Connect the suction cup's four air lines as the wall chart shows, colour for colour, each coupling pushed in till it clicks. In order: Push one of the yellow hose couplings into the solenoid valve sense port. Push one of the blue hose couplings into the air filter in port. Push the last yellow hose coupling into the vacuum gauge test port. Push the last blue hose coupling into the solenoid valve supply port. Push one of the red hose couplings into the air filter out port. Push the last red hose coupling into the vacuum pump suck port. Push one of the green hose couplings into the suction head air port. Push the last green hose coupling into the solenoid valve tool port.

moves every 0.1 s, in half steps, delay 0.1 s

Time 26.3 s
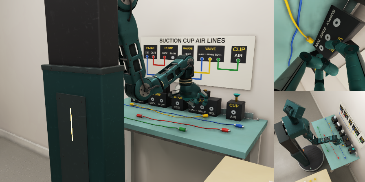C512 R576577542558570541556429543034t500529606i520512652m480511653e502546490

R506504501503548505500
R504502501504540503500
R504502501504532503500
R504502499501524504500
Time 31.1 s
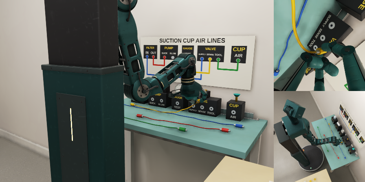C512 R573574542546566559536425556023t500529605i512507650m486508651e501547487

hold
R500510502499502504500
R500522502497504508500
R501532504496504510500
R501536506496504510500
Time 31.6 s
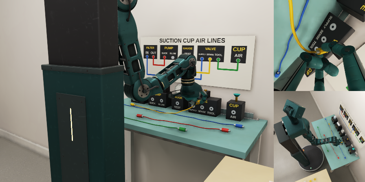C512 R573577542545569557539428557023t500529605i512507650m486508651e502547488

R501534506494504509500
R503526507495504507500
R507516509
R510510514500502502500
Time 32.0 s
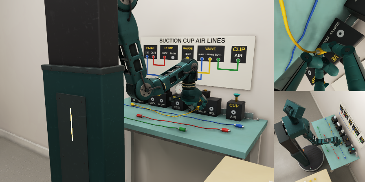C512 R574583544543573553545432558023t500529605i512507650m486508651e504546489

R515504521
R520500528
R520500528
R518500525
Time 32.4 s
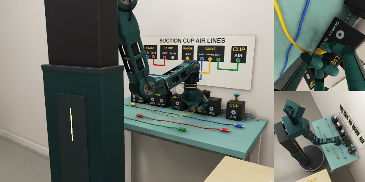C512 R577584548542573553546432557023t500529605i512507650m486508651e508544493

R512498516500500500500
hold
R509500510t500500501
hold
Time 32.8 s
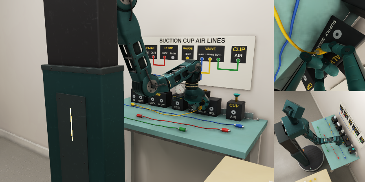C512 R578584550542574553547433557023t500529605i512507649m486508651e509544494

Rt500500499
Rt500500498
hold
R508500511
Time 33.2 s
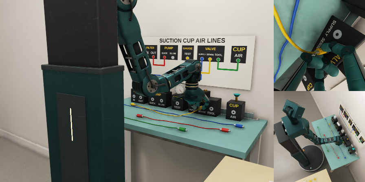C512 R578584550542574553547433558023t500529604i512507649m486508651e509544494

R512500516
R515500519
R517500521
R517500521
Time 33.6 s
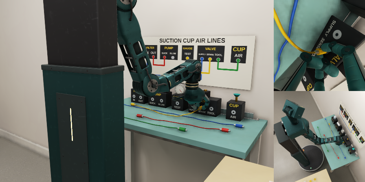C512 R579584551542574552547433558023t500529604i512507649m486508650e510543495

hold
R509498510
R502498500
R499500496
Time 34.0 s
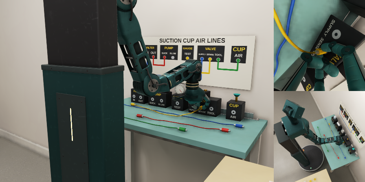C512 R579584551542574553547433558023t500529604i512507649m486508650e510543495

hold
R498500498
hold
hold
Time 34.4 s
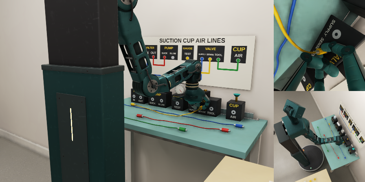C512 R579584551542574553546432557023t500529604i512507649m486508651e509544494

Rt500500502i508505499m491505500
Rm492505498
Ri508505498m492505498
Ri509505501m494504500
Rt500500498i504502503m499501502
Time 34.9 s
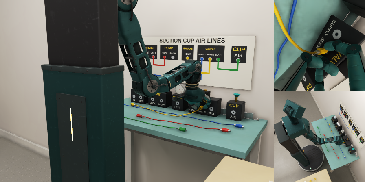C512 R579584550542574553546432557036t500529606i521512648m478513649e509544494

Ri500500504m502499503
Ri498499503
hold
Rt500500501i499499501
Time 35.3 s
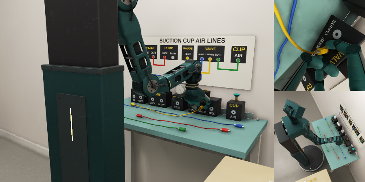C512 R579584550542574553546432557036t500529604i521512652m479512652e509544494

hold
Rt500500502
hold
R498496500
R493480495502498498500
R481462491503496496500
R458456499506486491500
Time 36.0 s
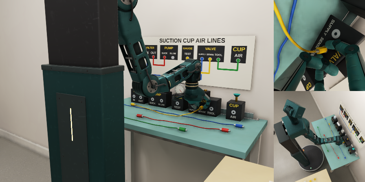C512 R578581550542573554545431557035t500529606i521512652m479512652e508544493

R431460513508474487500
R408472530506464489500
R398482540506458491500
R393490547503456492500
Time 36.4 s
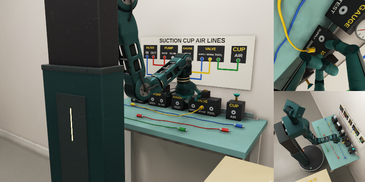C512 R565574552538568563531427561035t500529606i521512652m479512652e500547489

R395492550503454494500
R396492554503452496500
R398494556500452498500
R399496562498452498500
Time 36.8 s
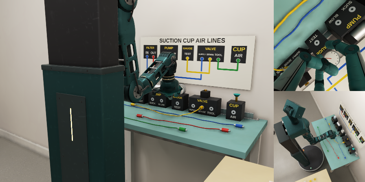C512 R541572563518565574506424565035t500529606i521512652m479512652e493548487

R402498569498452498500
R405498572500452500500
R406500570498454500500
R406502570496454501500
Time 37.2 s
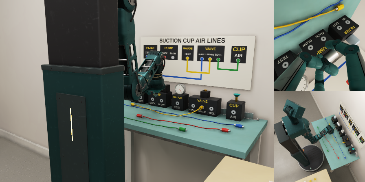C512 R519572577493566575481425564035t500529606i521512652m479512652e492547492

R406506570491452503500
R406510570488452502500
R406514566486454502500
R413516559486460502500
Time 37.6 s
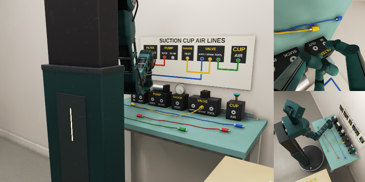C512 R495573594465571561458430558035t500529606i521512652m479512652e492542511

R421516552489464502500
R432514546493468503500
R445510538498474502500
R459508528500480500500
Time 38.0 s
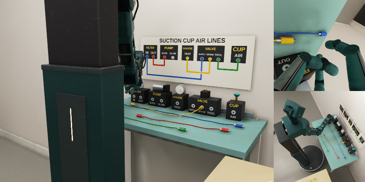C512 R479577604450574545445433550035t500529606i521512652m479512652e490535524

R468506519500486500500
R482502511500492500500
hold
R502500500
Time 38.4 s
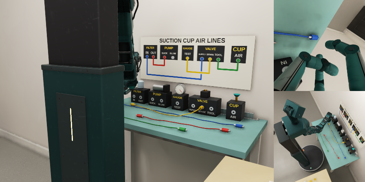C512 R473578607446574540441433545035t500529606i521512652m479512652e488533527

hold
hold
hold
R495512503
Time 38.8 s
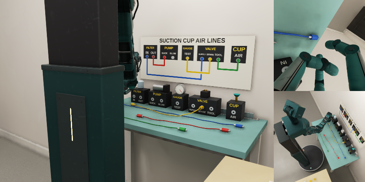C512 R473578607446574540441433545035t500529606i521512652m479512652e489533527

R493526507
R490538509
R492542509502498500500
R495540505
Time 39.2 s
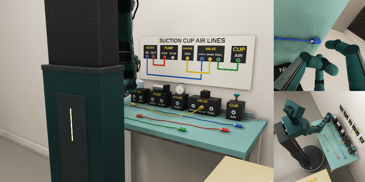C512 R471585609446574540441433544035t500529606i521512652m479512652e488532528

R496536501
R498528500
R500520500
R500510500
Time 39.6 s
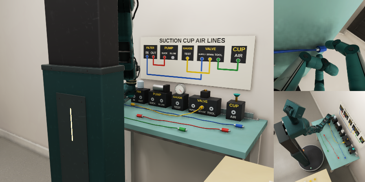C512 R471592609445574540441432544035t500529606i521512652m479512652e488532528

hold
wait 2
Ri491495500m508495501
Ri483490492m517490491
Ri483490491m517490491
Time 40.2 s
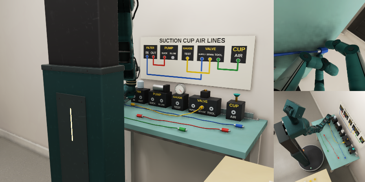C512 R471592609446574540440433544033t500529606i519511653m481511652e488532528

Ri483490489m517490489
Ri483490489m517490489
hold
hold
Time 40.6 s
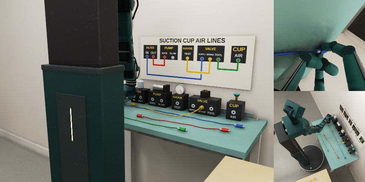C512 R471592609446574540440433544023t500529606i513508650m487508650e488532528

hold
hold
Rt500500498
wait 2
R500482500
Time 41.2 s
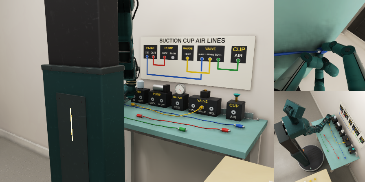C512 R471592609446574540440433544023t500529605i513508650m487508650e488532528

R502460500500502500500
R505444497500514500500
R505440493500526500500
R508448491500538500500
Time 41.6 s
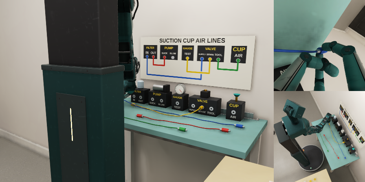C512 R472582609450574545445433549023t500529604i513507650m487508650e487534526

R510464491500546500500
R510478491500550500500
R510486491498550502500
R511490492500550502500
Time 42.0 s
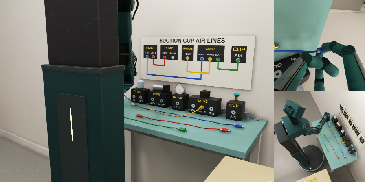C512 R474576607469574560466433566023t500529604i513507650m487508650e485537521

R513492494500550500500
R511494494502550500500
R511494494504550501500
R513496494504550501500
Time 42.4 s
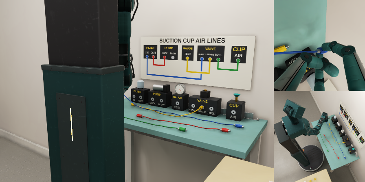C512 R478574606493573568492432573023t500529604i513507650m487508650e483539517

R515496496502550502500
R514496498500550502500
R514498500500550502500
R514500500500548502500
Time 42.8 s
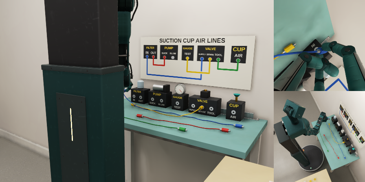C512 R481573606514573567516431571023t500529604i513507650m487508650e481540516

R512500500500542502500
R510498500498536500500
R510498502496530499500
R508500501496522499500
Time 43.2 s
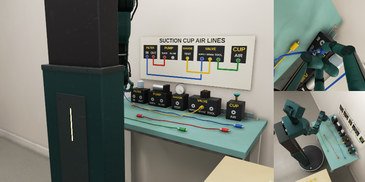C512 R484573605533573559537432563023t500529604i513507650m487508650e479538519

R506500501498516500500
R502500498500510500500
hold
hold
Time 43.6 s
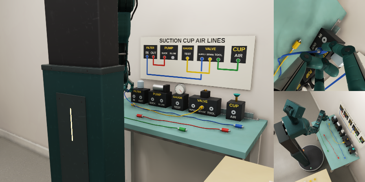C512 R485573605539574555543433560023t500529604i513507650m487508650e479537521

hold
hold
hold
R502512502
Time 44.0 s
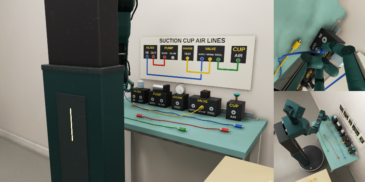C512 R485573605539574555543433560023t500529604i513507650m487508650e479537521

R502524502
R502532502500502500500
R501534504
R503534507
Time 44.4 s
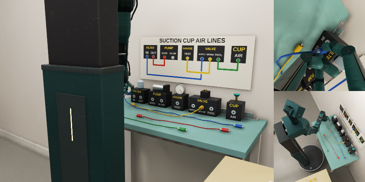C512 R485579606540574554544433559023t500529604i513507650m487508650e479537521

R505528507
R507518509
R508510511
R513502520500502500500
